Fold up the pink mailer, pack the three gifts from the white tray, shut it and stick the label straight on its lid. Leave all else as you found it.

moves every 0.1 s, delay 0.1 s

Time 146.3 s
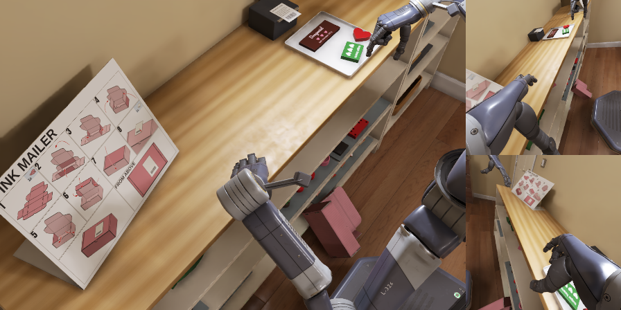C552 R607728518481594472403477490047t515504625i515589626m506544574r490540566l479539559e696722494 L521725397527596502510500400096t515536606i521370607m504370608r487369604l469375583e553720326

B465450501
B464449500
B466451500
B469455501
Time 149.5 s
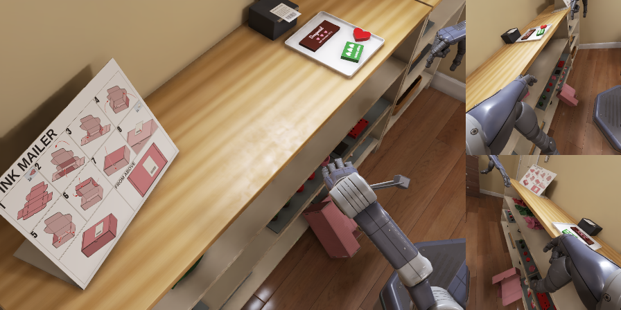C552 R653754531480594471403476489047t515504625i515589626m506544574r490540566l479539559e739748506 L567751410527596502510499401096t515536606i521370607m504370608r487369604l469375583e597746338

R501520499e500521501 L501521499e500521500
R501520499e500521500 L501520499e499521500
R501521500e499521500 L501520500e500521501
R500519500e499520501 L500520500e499520501
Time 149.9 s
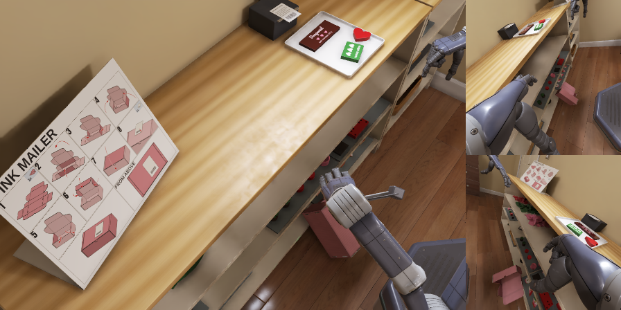C552 R653763531480594471403476489047t515504625i515589626m506544574r490540566l479539559e739758506 L567760410527596502510499401096t515536606i521370607m504370608r487369604l469375583e597756338

R500520499e500520500 L500521500e500520500
R501520499e500520500 L501520499e500520500
R501519500e500520500 L501519499e500520500
R501519500e500519501 L500519499e499519500
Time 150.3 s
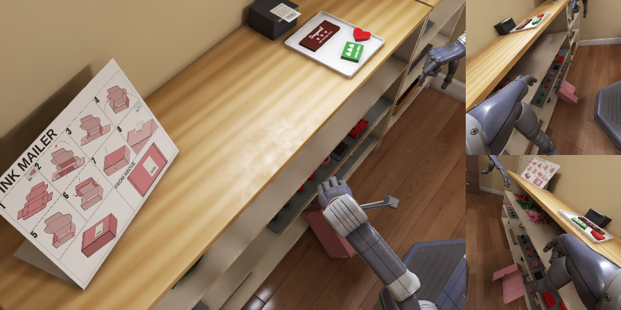C552 R653772531480594471403476489047t515504625i515589626m506544574r490540566l479539559e739767506 L567769410527596502510499401096t515536606i521370607m504370608r487369604l469375583e598765338

R500519499e500519501 L500519500e499519500
R500519499e499520501 L501519500e499520500
R501520500e499521500 L501520500e500521501
R501520500e500520500 L501520499e500520501
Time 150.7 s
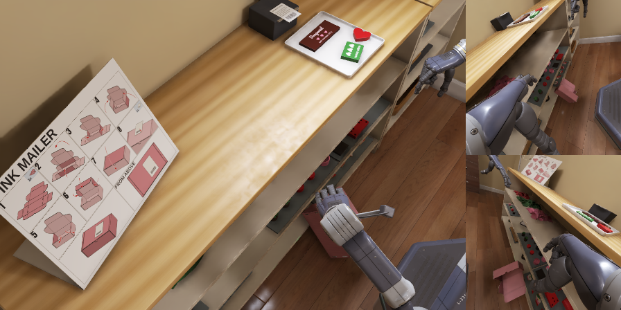C552 R653781531480594471403476489047t515504625i515589626m506544574r490540566l479539559e739775506 L567778410527596502510499401096t515536606i521370607m504370608r487369604l469375583e597773338

R501519499e500519500 L501519499e500520500
R500519499e500519501 L500518499e499519500
R500518500e499520501 L500518500e499519500
R501520500e499520500 L501520500e500520500
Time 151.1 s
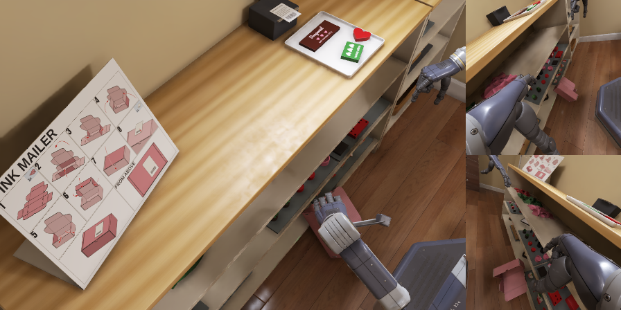C552 R653790531480594471403476489047t515504625i515589626m506544574r490540566l479539559e739784506 L567787410527596502510499401096t515536606i521370607m504370608r487369604l469375583e597782338

R501520499e500520500 L501520500e500520500
R500520499e500520500 L500520499e500520500
R500518500e500519501 L500519499e499520500
R501519500e500520501 L501519500e499520500
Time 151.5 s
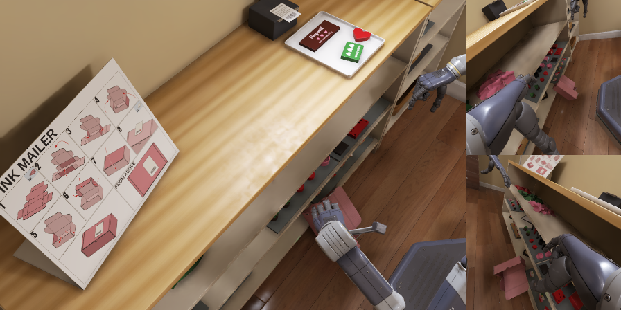C552 R653799531480594471403476489047t515504625i515589626m506544574r490540566l479539559e739793506 L567796410527596502510499401096t515536606i521370607m504370608r487369604l469375583e597791338

R501521500e499521500 L501520500e500521501
R500520499e499521500 L500520500e500521501
R500519499e500520501 L500519499e499520500
R501520500e500521501 L501521499e500521500
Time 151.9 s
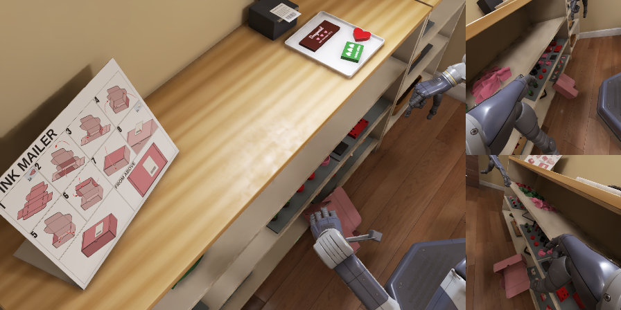C552 R653808531480594471403476489047t515504625i515589626m506544574r490540566l479539559e739802506 L567805410527596502510499401096t515536606i521370607m504370608r487369604l469375583e597800338

R501520500e500521500 L501521500e500521500
R500520499e500520500 L500520500e500520500
R500519499e500519500 L500519499e499519500
R501519500e500520500 L501519499e500520500
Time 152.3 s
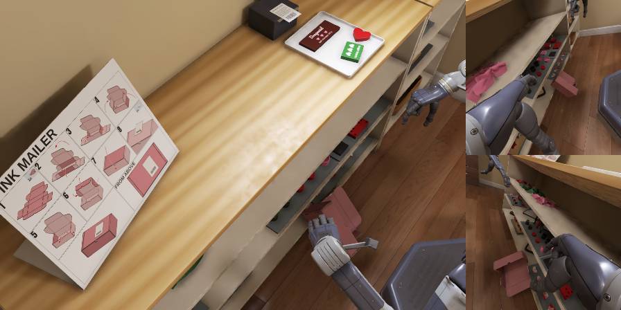C552 R653817531480594471403476489047t515504625i515589626m506544574r490540566l479539559e739811506 L567814410527596502510499401096t515536606i521370607m504370608r487369604l469375583e597809338

R501518500e500520501 L501518500e499520500
R500517500e500519502 L500517500e498519500
R500514499e500517503 L500514500e497517500
R500511499e500513502 L501511500e498513500
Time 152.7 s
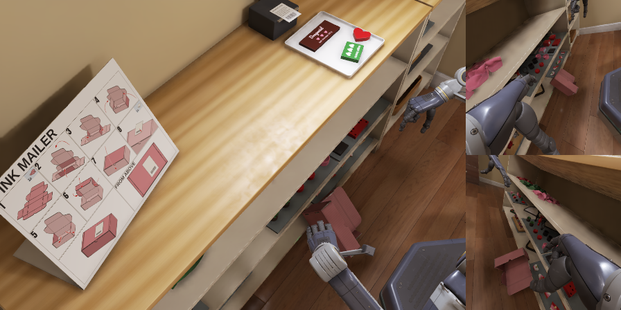C552 R653825531480594472403476490047t515504625i515589626m506544574r490540566l479539559e739820507 L567822410527596502510499401096t515536606i521370607m504370608r487369604l469375583e597818338

R501507500e500508501 L501507499e499508500
R501504500e499504500 L500504499
hold
hold
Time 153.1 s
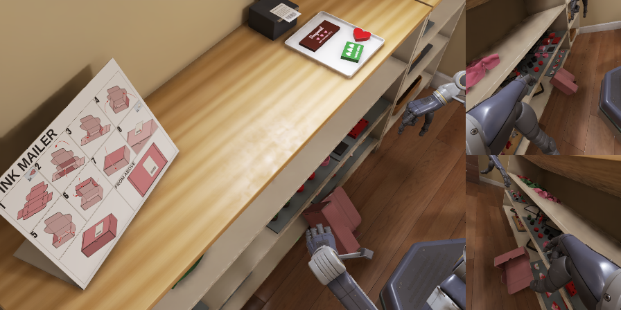C552 R653828531480594471403476489047t515504625i515589626m506544574r490540566l479539559e739822507 L567824410527596502510499401096t515536606i521370607m504370608r487369604l469375583e596820338

hold
R500503500e500503500 L501503500e500503500
R500510500e500510500 L501510500e500510500
R500517499e500518500 L501517500e500518500
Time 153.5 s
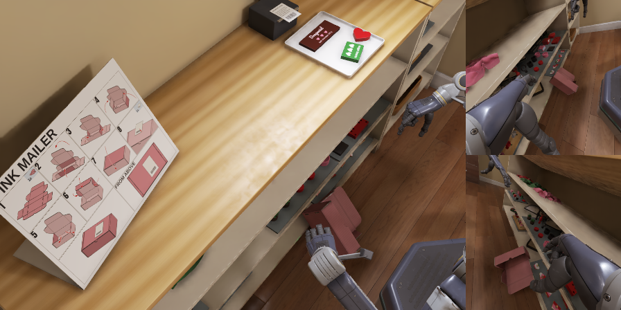C552 R653830531480594472403476489047t515504625i515589626m506544574r490540566l479539559e739824507 L567827410527596502510499401096t515536606i521370607m504370608r487369604l469375583e597822338

R500523499e500523499 L500523499e501523500
R501527500e499525498 L500527499e503525501
R501525500e499523498 L500525500e502523501
R500520500e500520500 L500520500e500520500
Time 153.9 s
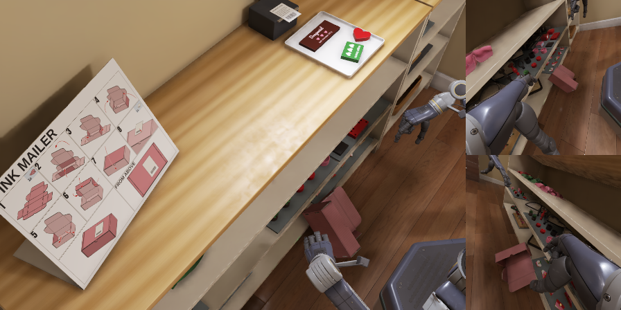C552 R653841531480594471403476489047t515504625i515589626m506544574r490540566l479539559e739834506 L567838410527596502510499401096t515536606i521370607m504370608r487369604l469375583e597832338

R500518500e500519501 L500519500e499519500
R500519499e500520500 L501519500e500520500
R501517499e500519501 L501517500e499519500
R501512500e500515503 L500511499e497515500
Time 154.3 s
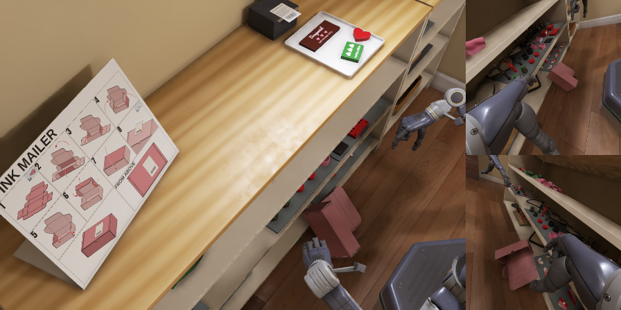C552 R653849531480594471403476489047t515504625i515589626m506544574r490540566l479539559e739843506 L567846410527596502510499401096t515536606i521370607m504370608r487369604l469375583e597841338

L500504499
hold
hold
hold
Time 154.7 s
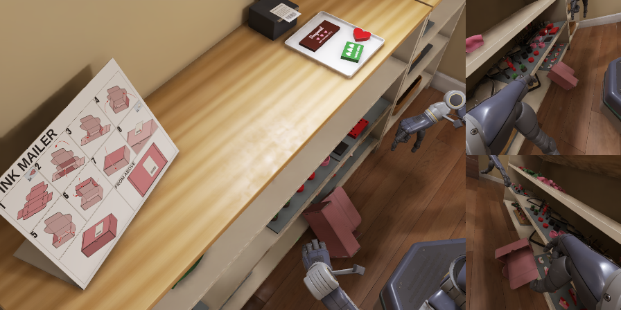C552 R653850531480594472403476489047t515504625i515589626m506544574r490540566l479539559e739844507 L567847410527596502510499401096t515536606i521370607m504370608r487369604l469375583e596842338

hold
Ri500501500
Rt500497500i501504500m500500506
Rt500492500i504510500m499505525
Rt500487499i506513499m499530544
Rt500487498i506511499m500552541
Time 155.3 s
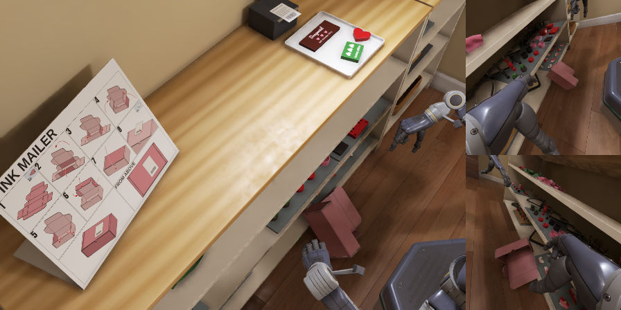C552 R653850531480594471403476489063t515496625i519599625m505551603r490540566l479539559e739844507 L567847410527596502510499401096t515536606i521370607m504370608r487369604l469375583e597842338

Ri505507499m501551522
Rm502534505
Rm501516500
hold
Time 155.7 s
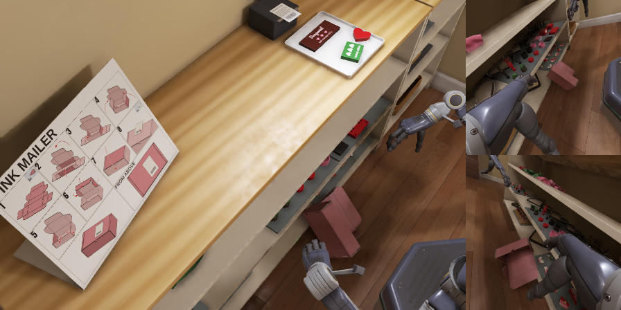C552 R653850531480594471403476489096t515488623i524606624m506604625r490540566l479539559e739844507 L567847410527596502510499401096t515536606i521370607m504370608r487369604l469375583e597842338

Rm500502500
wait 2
R499507497494504498500t500511501i500494501m500494500
R498515494488509496500t500517501i500488501m500488500
R497519493486511496500t500516501i500487501m500488500
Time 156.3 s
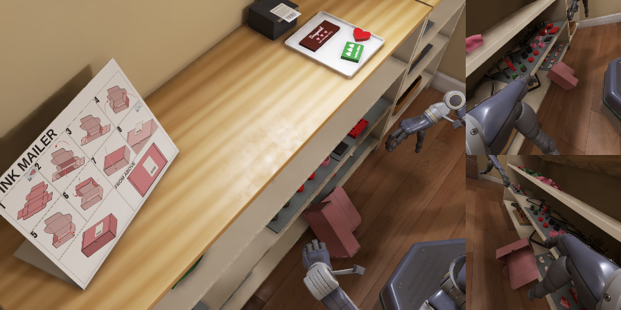C552 R652853530481592466403478495092t515494624i524601625m506603625r490540566l479539559e738846505 L567847410527596502510499401096t515536606i521370607m504370608r487369604l469375583e597842338

R498519494486510496500t500513500i500489500m500488500
R498519494485510495500t500514500i500489500m500488500
R498518494485510495500t500513500i500490500m500488500
R498518493486510496500t500510500i500489500m500488500
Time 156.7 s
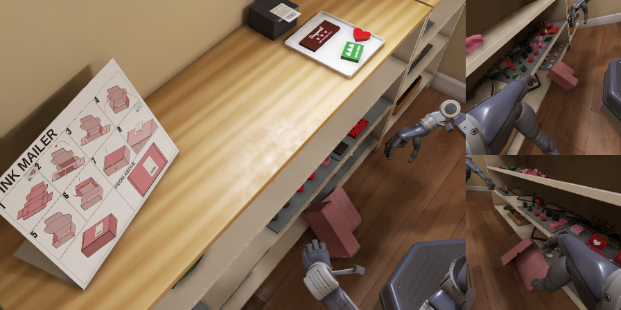C552 R651861526480584449402486515057t515513624i524585626m506586625r490540566l479539559e737851500 L567847410527596502510499401096t515536606i521370607m504370608r487369604l469375583e597842338

R498519493486510496500t500502500i500489500m500488500e501510488
R498519494486511495500t500501500i500495500m500495500
R498518493486510495500t500502500i500496500m500496500
R499518493486510496500t500507499i499495499m500496499r500500499
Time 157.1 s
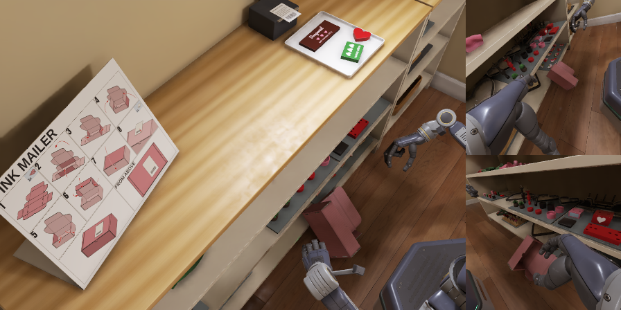C552 R650869523476573436405498532041t515519624i524575626m506574625r490540566l479539559e737856494 L567847410527596502510499401096t515536606i521370607m504370608r487369604l469375583e596842338

R499519493486510496500t500501500i500498500m500498500r499500500
R498519493486510495500t501508499i499495499m500495499r500500499l500500499
R498519493486510495500t500498500i500501500m500501500r500500501l500500501
R499519492486510495500
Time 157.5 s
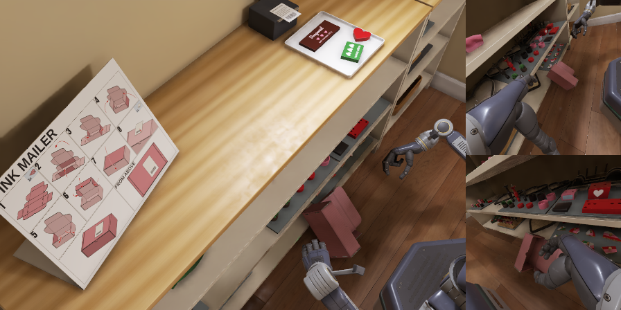C552 R649877519470559425412513545030t516525624i523570625m506570625r490540566l479539559e735860488 L567847410527596502510499401096t515536606i521370607m504370608r487369604l469375583e596842338

R499519492486510496500l500500501e498507484
R499519493486510496500
R499519493486510495500r500500499
R498519492486510495500
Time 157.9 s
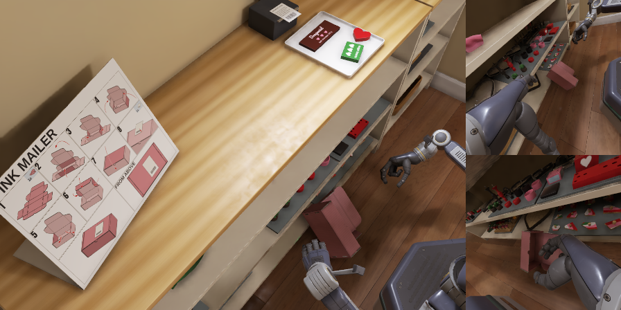C552 R648885516461544419421529554036t515521624i523572625m506572625r490540567l478539560e734864480 L567847410527596502510499401096t515536606i521370607m504370608r487369604l469375583e597842338

R498519492486510495500
R499519492486510495500
R499519492486510496500
R499519491486510496500
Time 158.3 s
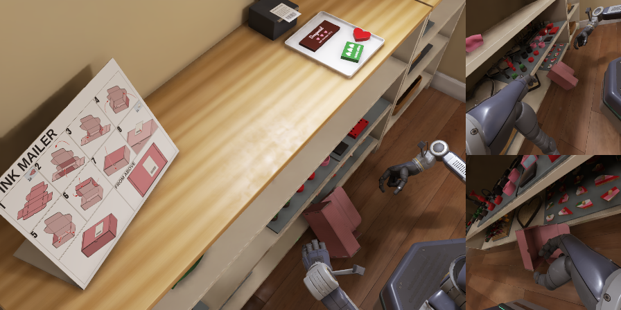C552 R647893512451529418432547557036t515521624i523572625m506572625r490540566l478539560e730867472 L567847410527596502510499401096t515536606i521370607m504370608r487369604l469375583e597842338

R499519492486510495500
R498518492486510495500e481509478
R497519491486510496500e474509475
R495520489486510496500e475506477
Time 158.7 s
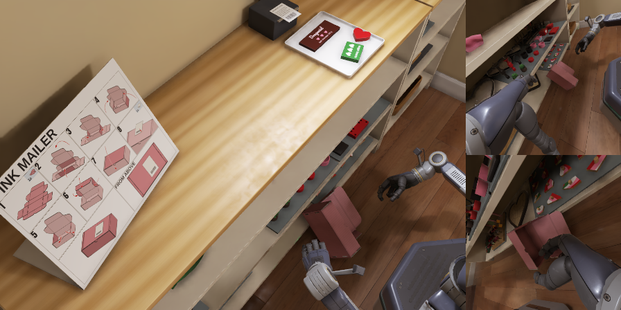C552 R645901509440515422445564554036t515521624i523572625m506572625r490540566l478539560e722871463 L567847410527596502510499401096t515536606i521370607m504370608r487369604l469375583e596842338

R492521489486509495500e479504482
R486523488486509496500e485502488
R478525486486508497500e493501496
R468522487490504499500
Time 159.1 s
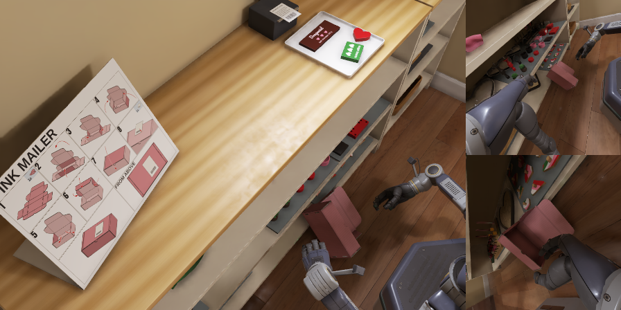C552 R640910504429502429456578546036t515521624i523572625m506572625r490540566l478539560e716872457 L567847410527596502510499401096t515536606i521370607m504370608r487369604l469375583e596842338

R460519487494500501500
R457517489497499502500
R459515490498499502500
R475508495
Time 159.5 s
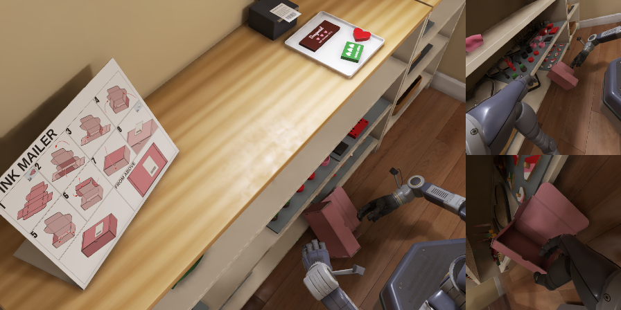C552 R622919498429494430455581538036t515521624i523572625m506572625r490540566l478539560e718870471 L567847410527596502510499401096t515536606i521370607m504370608r487369604l469375583e596842338

R491502499
R499499501
hold
R500499500500500500500
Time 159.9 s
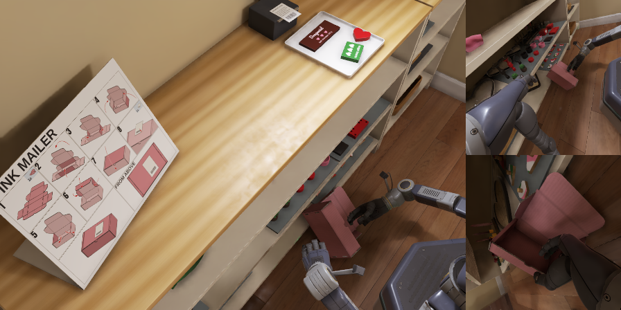C552 R618920498429493430455581538036t515521624i523572625m506572625r490540566l478539560e717870473 L567847410527596502510499401096t515536606i521370607m504370608r487369604l469375583e596842338

R500499500
R496499496t500502500i500499500m500499500l501500499
R488498489t501510499i500495499m500496499r500500498l501500498
R482498484t500503500i500498500m500499500r500501500l500500499
R480498483t501511498i500495499m500495499r500501498l500500498
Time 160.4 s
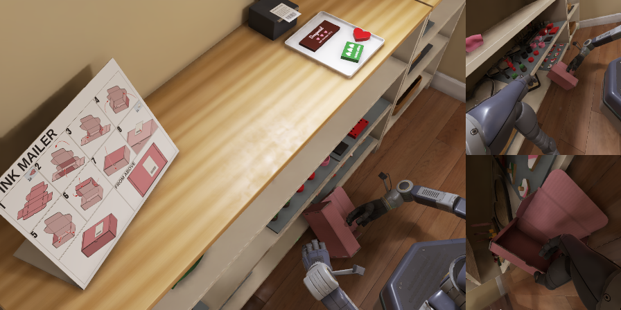C552 R614920495429493430455581538028t516526624i523569625m506570624r490540565l479539559e716870472 L567847410527596502510499401096t515536606i521370607m504370608r487369604l469375583e596842338

R482498484t499495501i500502501m500501501r500500501l500500501
R485498486m500502501
R488499489
R490499491
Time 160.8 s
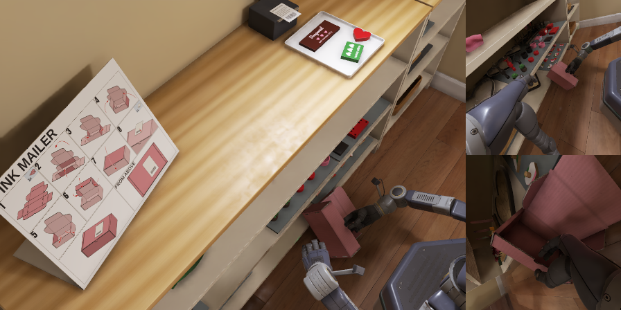C552 R607919488429493430455581538032t515524624i523570626m506571625r490540566l479539559e714870472 L567847410527596502510499401096t515536606i521370607m504370608r487369604l469375583e596842338

R493499493
hold
hold
Rt500505500i500495500m500496500
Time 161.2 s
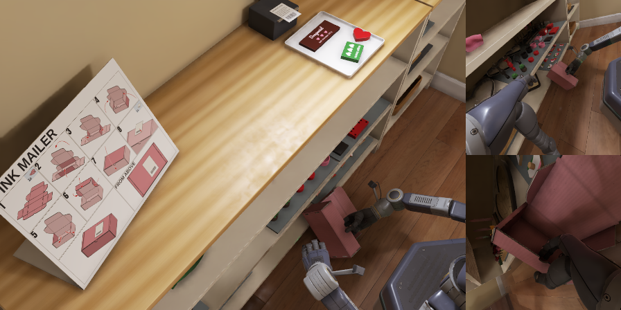C552 R604919486429493430455581538034t515522624i523571626m506571625r490540566l479539560e713870472 L567847410527596502510499401096t515536606i521370607m504370608r487369604l469375583e596842338

Rt500506500i500494500m500495500
Rt500506500i500494500m500495500
Rt500505500i500494500m500495500
Rt500504500i500494500m500495500
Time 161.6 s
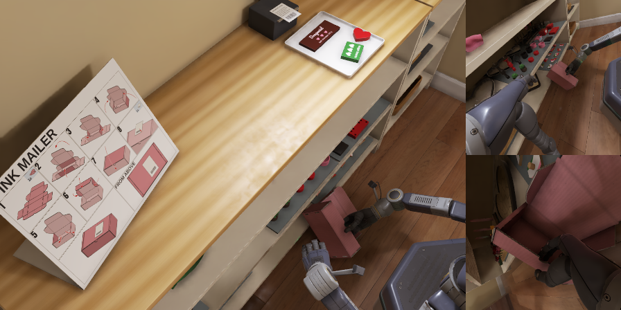C552 R604919486429493430455581538022t515528624i524564626m506566625r490540566l479539560e714870472 L567847410527596502510499401096t515536606i521370607m504370608r487369604l469375583e596842338

Rt500504500i500494500m500495500
Rt500505500i500494500m500495500
Rt500505500i500494500m500495500
Rt500505500i500493500m500494500
